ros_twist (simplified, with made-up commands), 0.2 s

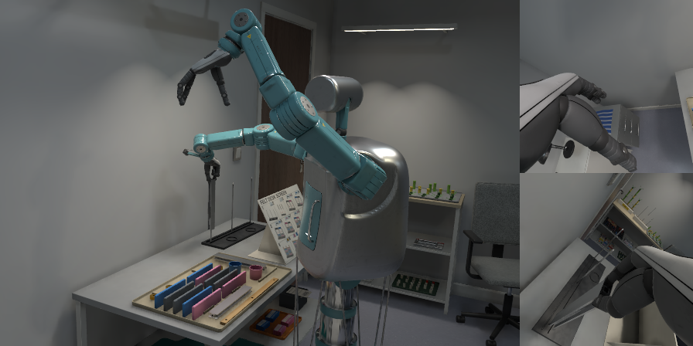R 411 -671 306, 0 -6 -100, -64 -76 5, 3, tips 16 33 124, 16 58 125, 6 45 63. L 479 184 705, 0 0 -100, -100 0 0, 96, tips 15 12 123, 21 -106 124, 4 -106 125. Base. Camera 521 1434 750, -15 -97 -18, -99 15 4

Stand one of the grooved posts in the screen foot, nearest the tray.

right_twist: {linear: {x: -0.003, y: 0.003, z: -0.162}, angular: {x: 0.01, y: -0.01, z: 0.00}}
right_gripper: {position: 0.000}
right_thumb: {thumb_x: 0.000, thumb_y: 0.000, thumb_z: 0.000}
right_index: {index_x: 0.000, index_y: 0.000, index_z: 0.000}
right_middle: {middle_x: 0.000, middle_y: 0.000, middle_z: 0.000}
left_twist: {linear: {x: 0.000, y: 0.000, z: 0.000}, angular: {x: 0.00, y: 0.00, z: 0.00}}
left_gripper: {position: 0.096}
left_thumb: {thumb_x: 0.000, thumb_y: 0.000, thumb_z: 0.000}
left_index: {index_x: 0.000, index_y: 0.000, index_z: 0.000}
left_middle: {middle_x: 0.000, middle_y: 0.000, middle_z: 0.000}
cmd_vel: {linear: {x: 0.000, y: 0.000}, angular: {z: 0.00}}
